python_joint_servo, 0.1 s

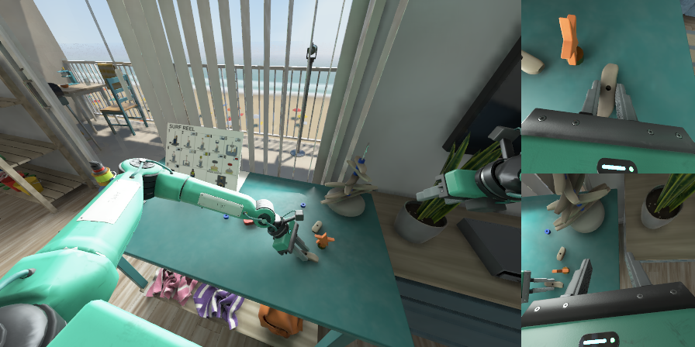R joints 137 64 -123 125 -95 66 54, 574 -293 293, 53 8 -84, 13 -99 0, 52. L joints 81 35 -108 110 -83 28 -31, 500 -25 18, -6 -72 -69, -100 7 1, 23. Torso joints 554. Base. Head 17 36. Camera 165 25 600, 76 24 -61, 29 -96 -1
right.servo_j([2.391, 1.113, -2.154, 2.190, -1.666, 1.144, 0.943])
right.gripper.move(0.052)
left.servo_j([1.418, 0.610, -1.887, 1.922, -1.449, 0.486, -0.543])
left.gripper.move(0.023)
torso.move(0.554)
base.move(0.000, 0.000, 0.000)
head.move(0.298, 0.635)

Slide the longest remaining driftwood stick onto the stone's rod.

left.servo_j([1.440, 0.618, -1.877, 1.941, -1.444, 0.500, -0.525])
left.gripper.move(0.001)
